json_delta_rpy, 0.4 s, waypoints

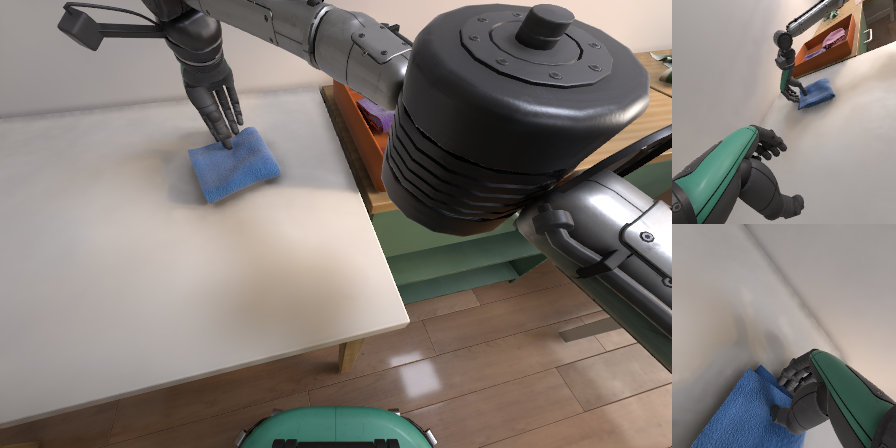R 633 206 827, -17 -13 -98, 83 52 -21, 28, tips 15 25 125, 21 68 126, 4 68 125, -13 69 122, -27 71 109. L 415 470 931, 12 -9 -99, -82 55 -15, 66, tips 15 -6 124, 21 -88 125, 4 -88 125, -12 -88 121, -27 -88 110. Base. Head 0 32. Camera 245 0 1086, 59 0 -80, 0 -100 0

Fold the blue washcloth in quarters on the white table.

{"right": {"position": {"x": 0.0, "y": 0.0, "z": -4.0}, "grip": 0.29, "thumb": {"thumb_x": 0.2, "thumb_y": 0.1, "thumb_z": 0.0}, "index": {"index_x": 0.0, "index_y": 0.1, "index_z": 0.0}, "middle": {"middle_x": 0.0, "middle_y": -0.3, "middle_z": 0.0}, "ring": {"ring_x": 0.0, "ring_y": 0.1, "ring_z": 0.0}, "little": {"little_x": 0.0, "little_y": 0.2, "little_z": 0.0}}, "left": {"position": {"x": 0.0, "y": -0.5, "z": -0.3}, "rotation": {"roll": 0.0, "pitch": 0.0, "yaw": -0.6}, "thumb": {"thumb_x": 0.0, "thumb_y": -0.3, "thumb_z": 0.0}, "index": {"index_x": -0.1, "index_y": -0.1, "index_z": -0.4}, "middle": {"middle_x": -0.4, "middle_y": 0.1, "middle_z": -0.2}, "little": {"little_x": -0.9, "little_y": -1.4, "little_z": 0.3}}, "base": {"forward": -0.1, "left": 0.0, "turn_left": 0.0}, "head": {"pan": 0.5, "tilt": -0.1}}
